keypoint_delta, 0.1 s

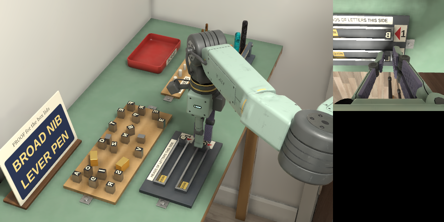R 89 835 963, 0 100 0, 37 0 93, 18. Base. Camera 1685, 1 62 79, 100 -1 0

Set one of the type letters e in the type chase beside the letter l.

R494483504502500494498500506 B500500500
